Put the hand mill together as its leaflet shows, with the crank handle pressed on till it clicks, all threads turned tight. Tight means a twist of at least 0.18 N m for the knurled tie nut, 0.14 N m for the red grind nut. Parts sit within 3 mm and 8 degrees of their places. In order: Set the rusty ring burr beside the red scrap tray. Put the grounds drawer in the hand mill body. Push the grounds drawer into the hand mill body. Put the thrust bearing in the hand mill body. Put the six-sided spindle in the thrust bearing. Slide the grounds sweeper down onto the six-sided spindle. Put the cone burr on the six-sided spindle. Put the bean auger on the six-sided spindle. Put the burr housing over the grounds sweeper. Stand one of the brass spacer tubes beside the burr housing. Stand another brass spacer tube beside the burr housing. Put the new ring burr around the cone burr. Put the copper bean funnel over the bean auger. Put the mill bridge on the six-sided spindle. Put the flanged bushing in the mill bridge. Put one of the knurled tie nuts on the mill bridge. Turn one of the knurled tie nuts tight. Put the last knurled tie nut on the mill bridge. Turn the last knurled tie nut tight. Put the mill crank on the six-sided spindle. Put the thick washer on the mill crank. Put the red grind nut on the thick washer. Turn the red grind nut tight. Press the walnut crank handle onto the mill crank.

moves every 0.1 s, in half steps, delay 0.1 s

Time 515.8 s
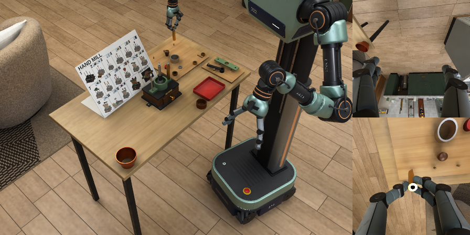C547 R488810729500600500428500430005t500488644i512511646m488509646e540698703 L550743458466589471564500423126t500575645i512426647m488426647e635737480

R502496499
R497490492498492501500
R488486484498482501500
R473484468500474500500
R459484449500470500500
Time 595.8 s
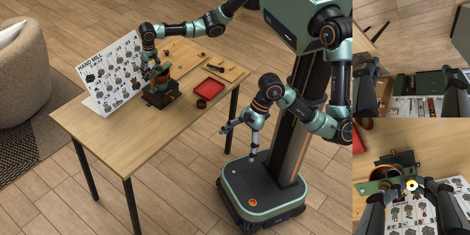C547 R460794605500600500416500446016t500482645i512515646m488515646e537738624 L544743445462589476553500415126t500575645i512426647m488426647e631737455

R503496500500614500500
R501496502500618500500
R500496500500616500500
R501496502500616500500
R501496502500616500500
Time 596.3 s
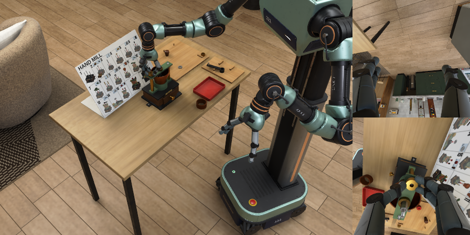C547 R460794604501600500412500548016t500482645i512515646m488515646e537738623 L544743446462589476553500415126t500575645i512426647m488426647e631737455

R501496502500616500500
R501496502500616500500
R501496502500614500500
R501496502500616500500
R501496502500618500500
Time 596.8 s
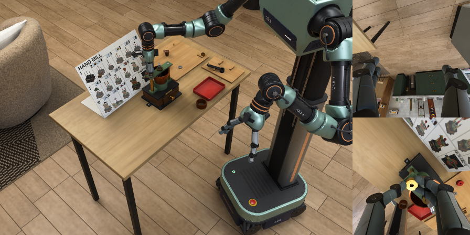C547 R459794604500600499500501600016t500482645i512515646m488515646e537737623 L544743446462589476553500415126t500575645i512426647m488426647e631737455

R501496502500614500500t500511497i500491497m500493498
R502496503500616500500t500504499i500496499m500497499
R502496503500614500500t500499500i500501500m500501500
R501494502500548500500t500498500i500502500m500502500
R503490500500456500500t500498500i500503500m500503500
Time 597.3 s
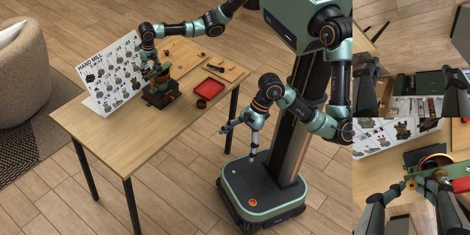C547 R459794605500600499584500554019t500480646i512516647m488516647e537737624 L544743446462589476553500415126t500575645i512426647m488426647e631737455

R503486500500400500500t500497500i500504500m500504500
R503488500500386500500
R503490500500386500500i500504500m500504500
R503494500500386500500i500503500
R503496500500382500500t500499500
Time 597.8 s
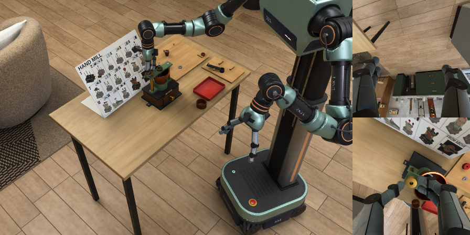C547 R459791604500600500520500598027t500477646i512521647m488521647e536737624 L544743446462589476553500415126t500575645i512426647m488426647e631737455

R504498499500382500500
R504498499500386500500
R504498502500382500500
R504498502500384500500
R504498502500384500500
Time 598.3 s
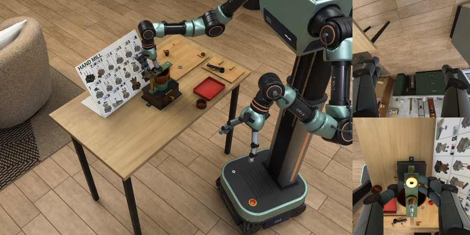C547 R460791604501600500424500564029t500476646i512523647m488522647e537737623 L544743446462589476553500415126t500575645i512426647m488426647e631737455

R503500500499386498500
R501500502499386498500
R501498502500384500500
R502496503498384501500
R502498503500382500500
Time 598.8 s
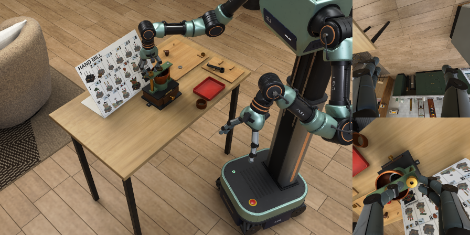C547 R460791605500600501411501454029t500476646i512523647m488523647e537737624 L544743446462589476553500415126t500575645i512426647m488426647e631737455

R502498503500386500500
R501498502500384500500
R501498502500384500500
R501498502500384500500
R501498502500384500500
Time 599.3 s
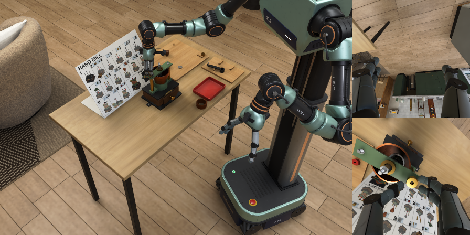C547 R460791605500600500497500400029t500476646i512523647m488523647e537738624 L544743446462589476553500415126t500575645i512426647m488426647e631737455

R501498502500384500500
R501500502500386500500
R500504500500382500500
R500508500500384500500t500505500i500495500m500495500
R500510500500382500500
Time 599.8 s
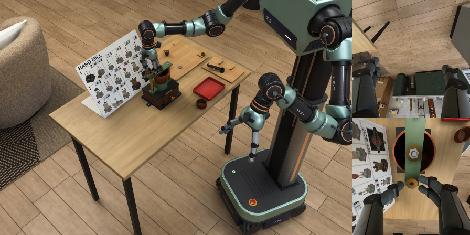C547 R459792605500600500586500449029t500476646i512523647m488522647e537737624 L544743446462589476553500415126t500575645i512426647m488426647e631737455

R500508500498404501500t500505500i500494500m500495500
R503502500498452501500t500505500i500494500m500495500
Rt500505500i500494500m500495500
Rt500502499i500498499m500499499
Rt500507497i500496498m500496498
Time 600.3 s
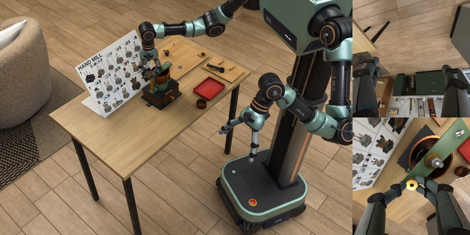C547 R459793605500600499600501501017t500482646i512516647m488516647e537737624 L544743446462589476553500415126t500575645i512426647m488426647e631737455

R501500502500522500500t500512495i500492497m500492497
R501498502500566500500t500514494i500491496m500491496
R504498502500600500500i500491497m500490497
R504498502500616500500
R504496502500616500500i500491497
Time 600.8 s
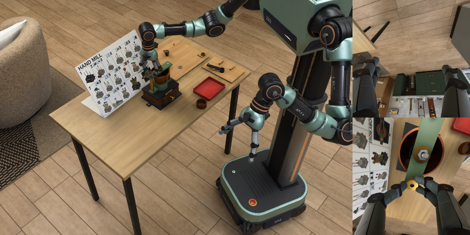C547 R459794605499600500587500451015t500483645i512515646m488516646e537738624 L544743446462589476553500415126t500575645i512426647m488426647e631737455

R504498502500616500500
R504498499500616500500
R504498499500616500500
R503498500500616500500
R503498500500616500500
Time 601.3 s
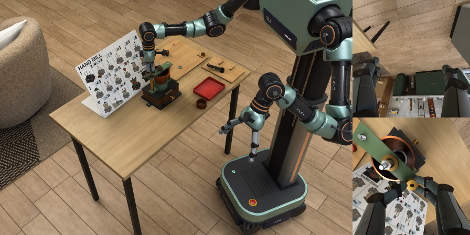C547 R460794605499600500510500400015t500483645i512515646m488516646e537738624 L544743446462589476553500415126t500575645i512426647m488426647e631737455

R503498500500616500500
R502498499500618500500
R502498499500616500500
R502498499500614500500
R500498500500614500500
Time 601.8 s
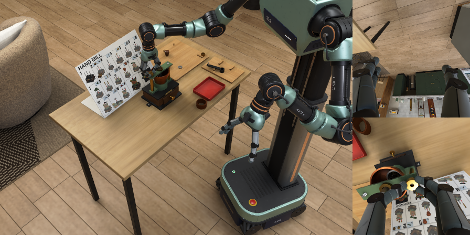C547 R460794605500600501412501453015t500483645i512515646m488516646e537738623 L544743446462589476553500415126t500575645i512426647m488426647e631737455

R500498500500618500500
R500498500500616500500
R501498502500616500500
R501498502500616500500
R501498502501616502500
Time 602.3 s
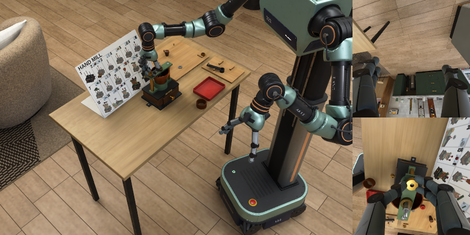C547 R460794604501600500416501555015t500483645i512515646m488516646e537737623 L544743445462589476553500415126t500575645i512426647m488426647e631737455

R501498502501616502500
R501498502500616500500
R500498503500616500500
R501498504500616500500
R502498503500618500500
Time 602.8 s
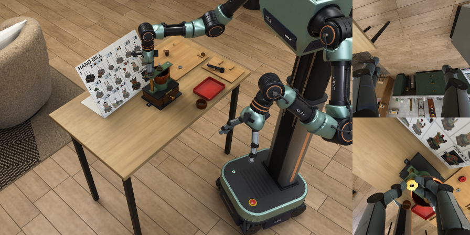C547 R459794604501600500497500600015t500483645i512515646m488516646e537737623 L544743445462589476553500415126t500575645i512426647m488426647e631737455

R502498503500618500500t500508497i500494498m500494498
R502498503500616500500t500502500i500499500m500499500
R502496503500594500500t500499500i500501500m500501500
R502492503500514500500t500498500i500503500m500503500
R503490500500428500500t500497500i500504500m500504500
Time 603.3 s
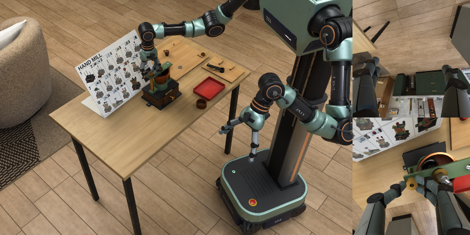C547 R459794605500600499584500554018t500481646i512516647m488517647e537737623 L544743446462589476553500415126t500575645i512426647m488426647e631737455

R502486499498390501500t500496499i500506500m500506500
R502486499498384501500t500496500i500505500
R503490500500384500500i500504500
R503496500500384500500
R504498499500382500500
